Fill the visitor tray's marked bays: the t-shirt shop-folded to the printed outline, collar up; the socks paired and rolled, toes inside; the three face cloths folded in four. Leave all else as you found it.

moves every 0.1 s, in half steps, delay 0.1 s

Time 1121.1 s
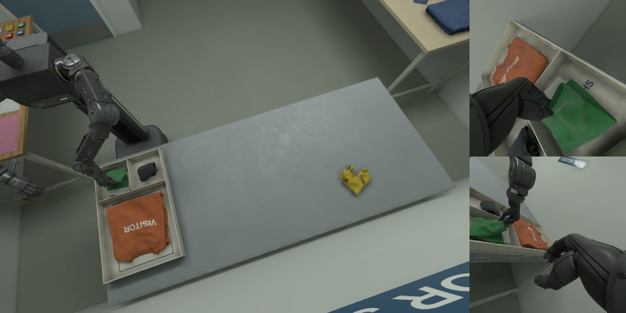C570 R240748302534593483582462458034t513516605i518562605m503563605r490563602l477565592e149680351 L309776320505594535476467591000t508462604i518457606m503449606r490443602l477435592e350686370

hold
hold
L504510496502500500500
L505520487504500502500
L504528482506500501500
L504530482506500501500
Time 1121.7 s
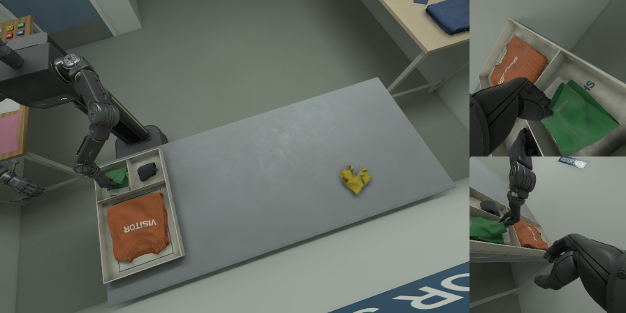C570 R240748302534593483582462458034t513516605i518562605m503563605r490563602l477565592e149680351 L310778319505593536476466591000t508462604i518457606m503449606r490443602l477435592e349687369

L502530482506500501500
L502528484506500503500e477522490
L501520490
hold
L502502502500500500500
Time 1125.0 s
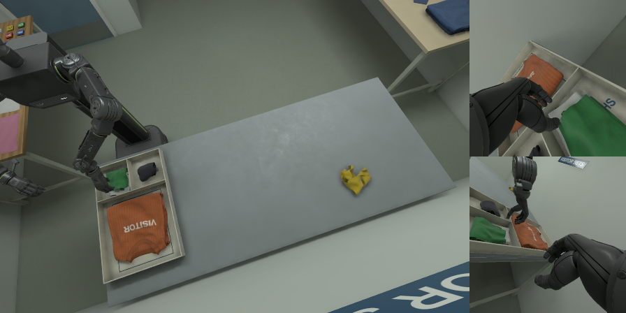C570 R240748302534593483582462458034t513516605i518562605m503563605r490563602l477565592e149680351 L313767311504599513481488598031t512482605i517439605m504439605r489439602l477437591e354683373

L527424511464510502500e554474555
L527430511466510503500
L527436511468508503500
L525448510474508503500
L521460510480506500500
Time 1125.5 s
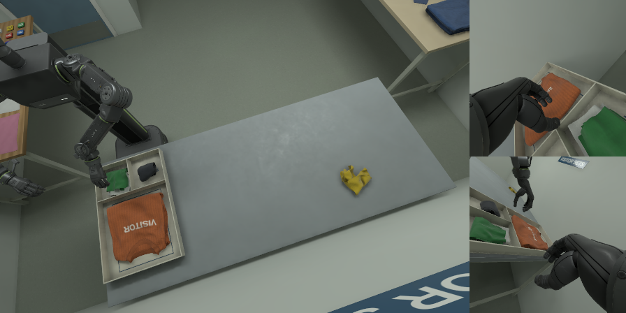C570 R240748302534593483582462458034t513516605i518562605m503563605r490563602l477565592e149680351 L319751312503599486488514598031t512482605i517439605m504439605r489439602l477437591e366677385

L513476507
L506488503494502501500
hold
L500500502
hold
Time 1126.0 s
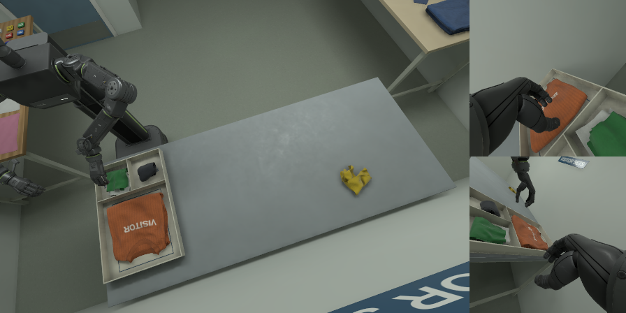C570 R240748302534593483582462458034t513516605i518562605m503563605r490563602l477565592e149680351 L321747313502598479490521597031t512482605i517439605m504439605r489439602l477437591e370677391

hold
B500502500
B501505500
B501509500
B501512500
B501516500
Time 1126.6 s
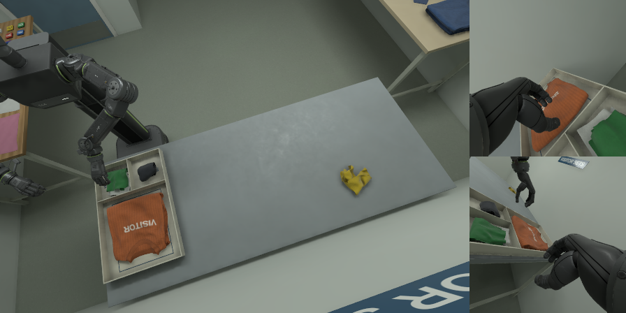C570 R242748303534592483582462458034t513516605i518562605m503563605r490563602l477565592e151680352 L323747313502598479490521597031t512482605i517439605m504439605r489439602l477437591e372677391

B502520499
B503523499
B503526500
B503530500
B503533499
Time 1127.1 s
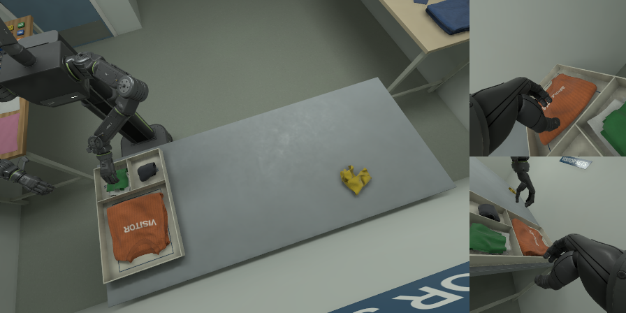C570 R254748305534593483582462458034t513516605i518562605m503563605r490563602l477565592e162680354 L335747315502598479490521597031t512482605i517439605m504439605r489439602l477437591e383677393

B504536499
B504539500
B505543500
B505546499
B505549499
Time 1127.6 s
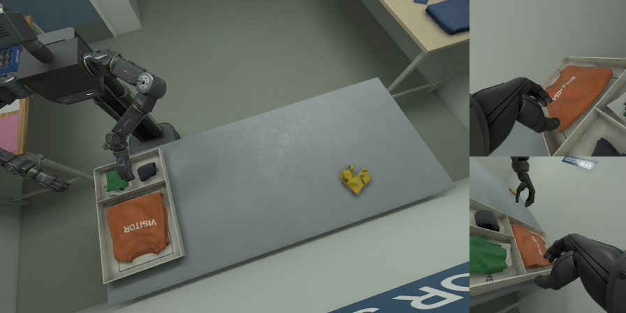C570 R274748308534592483582462457034t513516605i518562605m503563605r490563602l477565592e182680357 L355747319502598479491521597031t512482605i517439605m504439605r489439602l477437591e403677396

B505551499
B506554499
B506556499
B506559499
B506561499
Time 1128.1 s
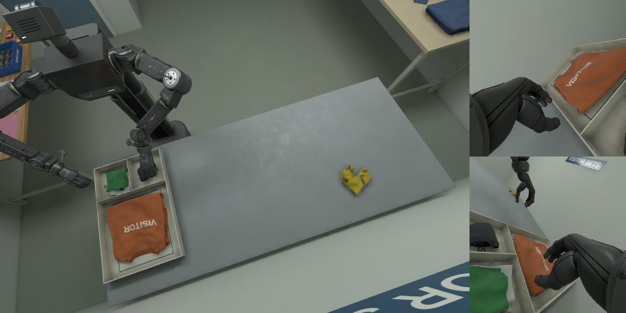C570 R302748313534593483582462457034t513516605i518562605m503563605r490563602l477565592e209680362 L383747323502598479491521597031t512482605i517439605m504439605r489439602l477437591e430677400

B507563499
B507565499
B507567499
B507569499
B507570499
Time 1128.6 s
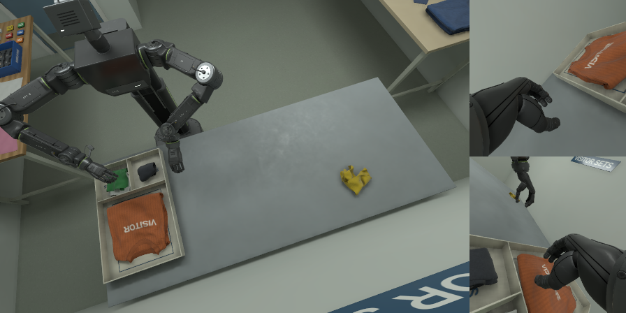C570 R336748319534593482582462457034t513516605i518562605m503563605r490563602l477565592e242680368 L417747328502598479491521597031t512482605i517439605m504439605r489439602l477437591e464677405

B507571499
B508572499
B508574499
B508575499
B508575499
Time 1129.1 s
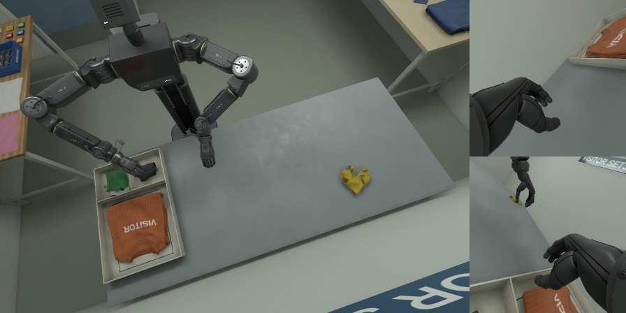C570 R374748325534593482582462456034t513516605i518562605m503563605r490563602l477565592e280680374 L455747334502598479492521597031t512482605i517439605m504439605r489439602l477437591e502677411

B508576499
B508576498
B508576498
B508576499
B508577499
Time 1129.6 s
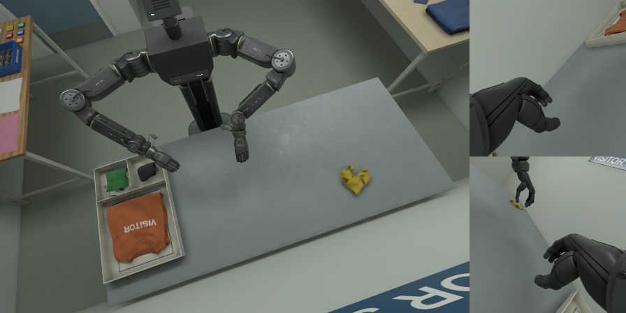C570 R414748331533593482581462456034t513516605i518562605m503563605r490563602l477565592e320680381 L495747340501598479492521597031t512482605i517439605m504439605r489439602l477437591e542677416

B508576499
B508575499
B508575499
B508574499
B507573499
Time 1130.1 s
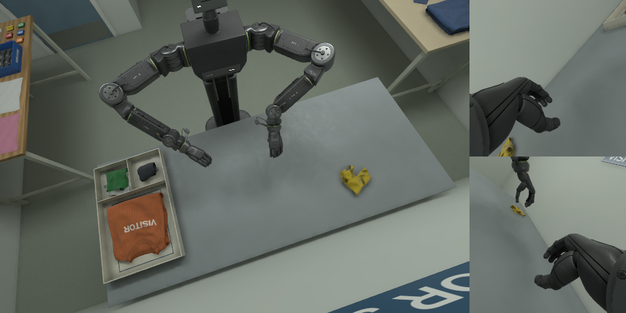C570 R454748337533593482581462456034t513516605i518562605m503563605r490563602l477565592e360680388 L535747346501598479493521597031t512482605i517439605m504439605r489439602l477437591e582677422

B507571499
B507570498
B507569499
B507567499
B507565499
